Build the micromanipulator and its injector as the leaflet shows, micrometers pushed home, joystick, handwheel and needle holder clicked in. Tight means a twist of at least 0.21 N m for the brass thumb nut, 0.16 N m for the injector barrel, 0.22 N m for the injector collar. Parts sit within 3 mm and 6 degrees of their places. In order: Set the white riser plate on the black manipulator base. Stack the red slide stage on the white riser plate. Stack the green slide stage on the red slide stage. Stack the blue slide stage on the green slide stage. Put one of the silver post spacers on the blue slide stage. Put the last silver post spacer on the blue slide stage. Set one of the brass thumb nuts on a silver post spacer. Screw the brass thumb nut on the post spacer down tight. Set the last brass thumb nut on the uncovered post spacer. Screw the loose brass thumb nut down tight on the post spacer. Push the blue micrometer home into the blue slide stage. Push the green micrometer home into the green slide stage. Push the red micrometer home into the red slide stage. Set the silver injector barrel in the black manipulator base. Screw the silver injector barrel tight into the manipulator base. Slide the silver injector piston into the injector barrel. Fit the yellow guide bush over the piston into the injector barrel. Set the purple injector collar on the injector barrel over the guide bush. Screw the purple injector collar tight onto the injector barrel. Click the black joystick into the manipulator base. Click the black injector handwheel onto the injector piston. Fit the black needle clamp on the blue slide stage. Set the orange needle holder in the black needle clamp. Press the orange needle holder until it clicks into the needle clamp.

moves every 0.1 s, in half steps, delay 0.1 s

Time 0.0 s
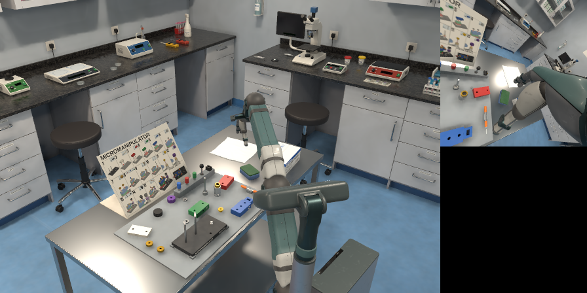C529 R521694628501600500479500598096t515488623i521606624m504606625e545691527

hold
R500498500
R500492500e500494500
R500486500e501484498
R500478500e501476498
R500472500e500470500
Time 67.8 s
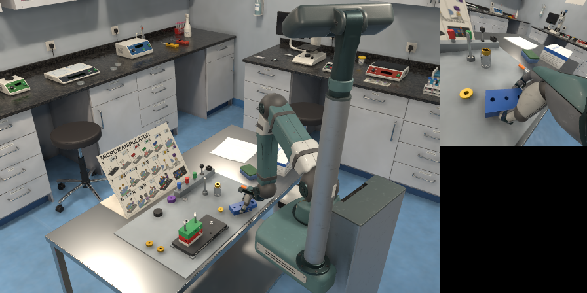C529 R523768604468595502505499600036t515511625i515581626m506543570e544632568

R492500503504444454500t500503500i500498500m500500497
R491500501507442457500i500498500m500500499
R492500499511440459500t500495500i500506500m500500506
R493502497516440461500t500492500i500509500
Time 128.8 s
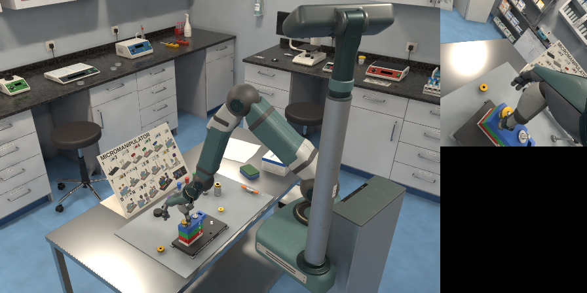C529 R451741546500600500409500542076t514500624i524592625m506592625e513608522

R482500558500510500500t503504501
R528500583500520500500t501501500
R558500553500516500500t495499500
R559500499500504500500t491495499
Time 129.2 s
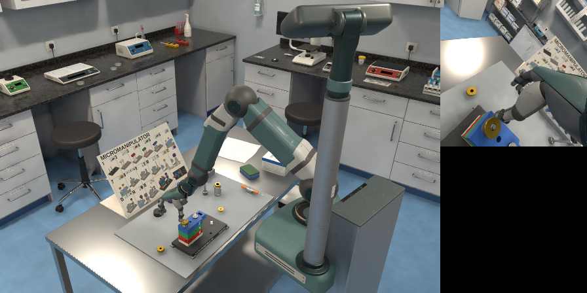C529 R457742558500600500414500551073t516504625i524592625m506592625e515610527

R518500442502490501500t497497500
R471500414500480500500
R446502449500484500500
R445500503500496500500t506505501
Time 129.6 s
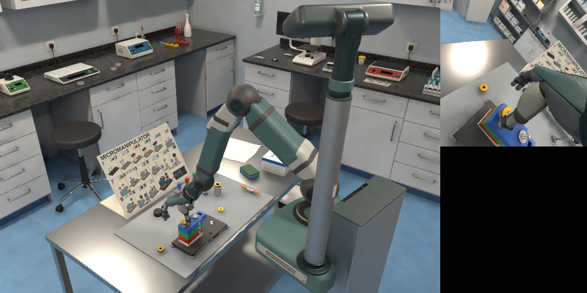C529 R451742546500600501409500542077t514500624i524592625m506592625e513609522

R482500558498510499500
R528498583498520499500t501501500
R555500554500516500500t493502500
R558500503502504501500t482497500
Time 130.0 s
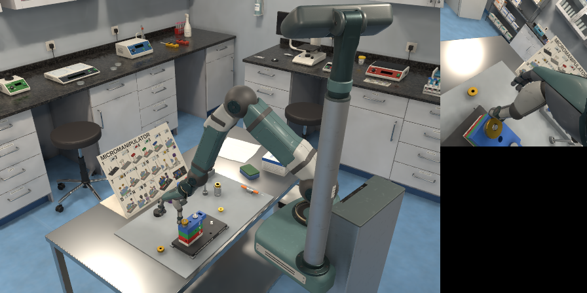C529 R456742558500600499414500552067t520509625i524592625m506592625e515609527

R523502440501488498500t484491499
R475498411503478499500t494495499
R444502442501484498500t500499500
R442502499500496500500t510503501
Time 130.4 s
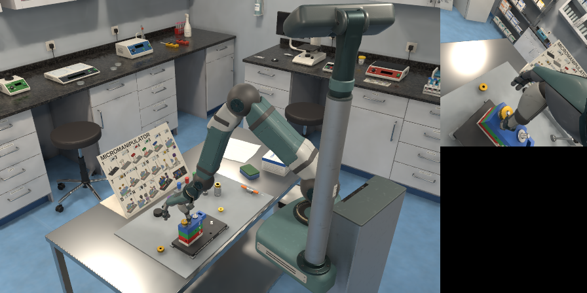C529 R451742546500600500409500542078t513499624i524592625m506592625e513609522

R480500559499510502500t506505501
R527498585499518502500
R555498556500516500500t493505501
R561502504t484500501
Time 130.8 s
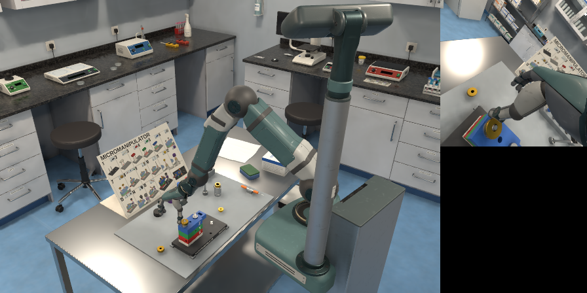C529 R456742558500600499414501552068t520509625i524592625m506592625e515609527

R535504452500492500500t488492500
R499500430502486501500t495496499
R487502449501488498500t497498500
Rt501500500
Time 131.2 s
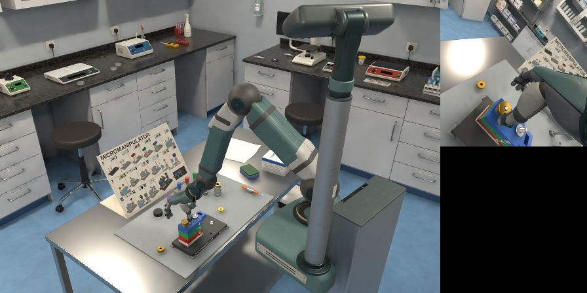C529 R458742548500600500411500546076t513501624i524592625m506592625e515608523

Rt502500500
R501498498
R500500496502498501500t501499500i499494500m500494500
R506500496510486498500i499488500m500488500
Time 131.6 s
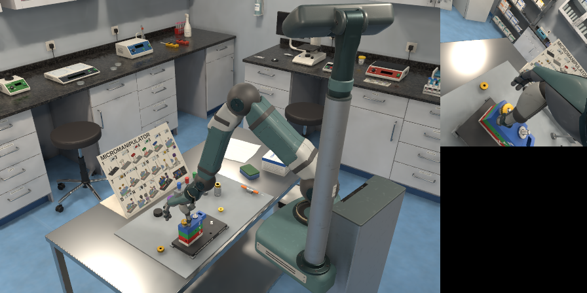C529 R458742548500600500411500545075t515501624i524591625m506590625e515607523

R516500494519474495500i500488500m500488500
R522500490526464494500t500501500i500493500
R524500489529460493500t500508500i500501500m500500499
R524502489530460491500t500505500i500496500m501496500
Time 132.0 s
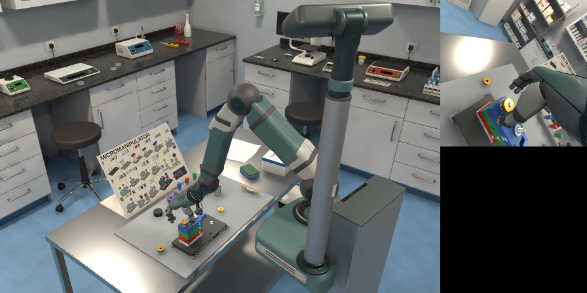C529 R461742547502598518403498523063t515502624i524580625m506579625e515606522

R521502491525466493500t500512500
R513502495515480495500t500512500i500495500
Rt500506500i500499500m499500500
R500500500t500502500i500497500m500497500
